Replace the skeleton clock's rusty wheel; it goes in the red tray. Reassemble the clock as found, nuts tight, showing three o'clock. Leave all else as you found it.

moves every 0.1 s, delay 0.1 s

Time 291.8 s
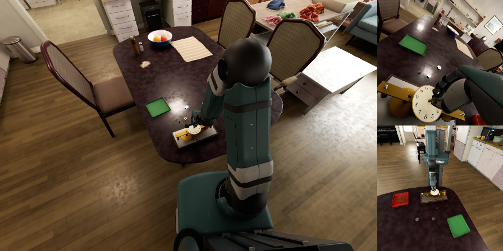C556 R509681373491600497488502599006t515536624i523557625m506556625e528545318

hold
hold
hold
R501502500
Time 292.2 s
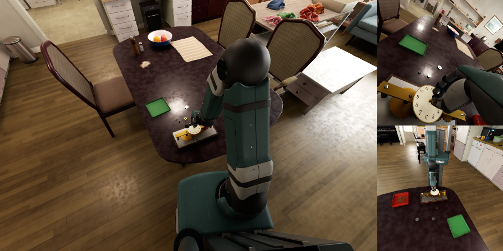C556 R509681372491600497488502599006t515536624i523557625m506556625e528545319

R501504499
R501505499
R502505499
R502504500
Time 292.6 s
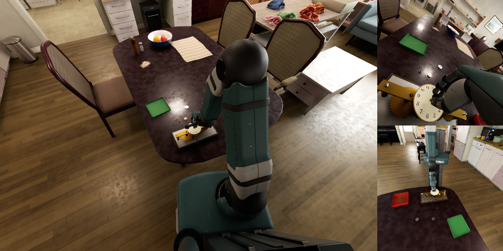C556 R509683372491600497488502599006t515536624i524557625m506556625e527546320

R501504500
R499503500t499514495i498491496
R498501500
R500501500
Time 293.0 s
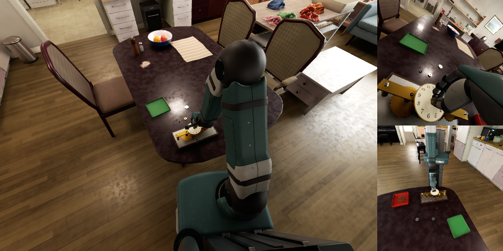C556 R509684372491600497488502599006t515536624i523556625m506556625e527547321

R502501501
R500501501
R498501501
R500501501
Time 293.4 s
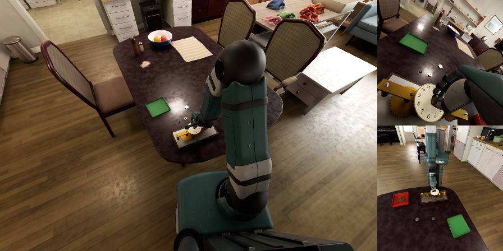C556 R509684373491600497488502599006t515535624i523556625m506556625e527547321

R502501501
R501502501
R500503500
hold
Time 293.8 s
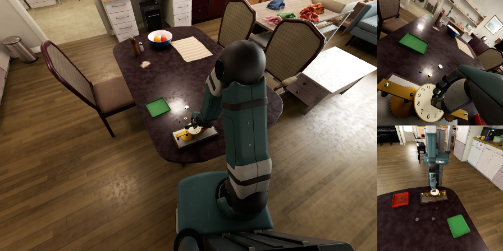C556 R509684373491600497488502599006t515535624i523556625m506555624e527547322

hold
R501500499
R502499498
hold
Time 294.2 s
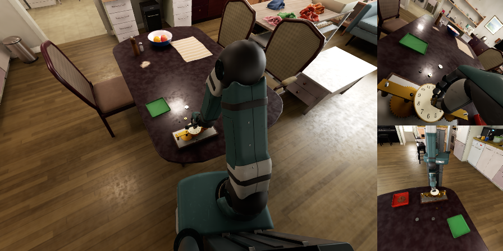C556 R509684372491600497488502599006t515535624i523556625m506556625e527547321

hold
R500501499
R498501499
R500501500
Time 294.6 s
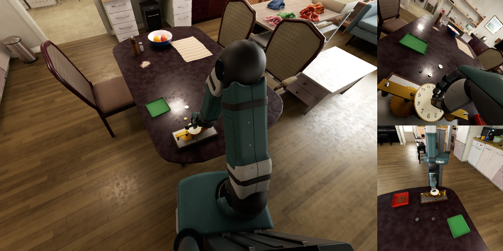C556 R509684372491600497488502599006t515535624i523556625m506556625e527547321

R502501500
R500501500
R498501500
R500501501
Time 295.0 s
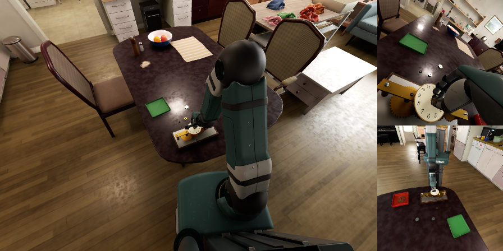C556 R509684372491600497488502599006t515535624i523556625m506556625e527547321

R502501501
R501502500
R500503500
R500503499
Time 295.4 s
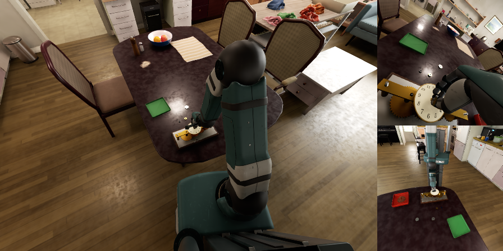C556 R509684373491600497488502599006t515535624i523556625m506556625e527547321

hold
hold
R500501500500496498500
R500500499500493495500
R500499499500492494500
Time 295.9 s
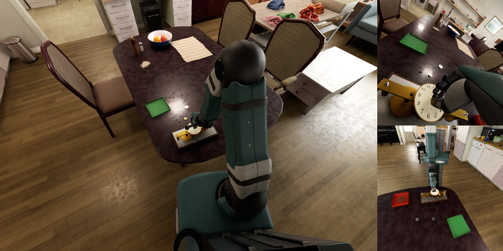C556 R509684372492600497486502599006t515535624i523556625m506556625e527547321

R500499499501492495500
R501499499501495497500
R501500499
R499501499500499500500
